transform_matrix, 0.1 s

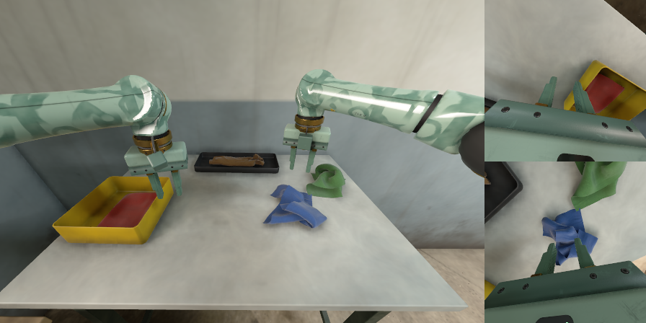R 633 -175 975, 0 -3 -100, -38 -93 3, 36. L 529 180 970, 0 1 -100, -25 97 1, 33. Base. Head 0 32. Camera 227 0 1242, 85 0 -52, 0 -100 0
right matrix: 0.927 -0.376 -0.005 0.633 -0.376 -0.926 -0.032 -0.175 0.007 0.031 -0.999 0.975; gripper: 0.036
left matrix: -0.968 -0.251 -0.003 0.529 -0.251 0.968 0.008 0.180 0.001 0.008 -1.000 0.970; gripper: 0.033
base: 0.000 0.000 0.000
head: 0.000 0.551

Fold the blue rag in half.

right matrix: 0.970 -0.245 0.000 0.639 -0.244 -0.969 -0.046 -0.153 0.011 0.045 -0.999 0.964
left matrix: -0.960 -0.280 -0.004 0.516 -0.280 0.960 0.007 0.167 0.001 0.008 -1.000 0.967
head: -0.002 0.551
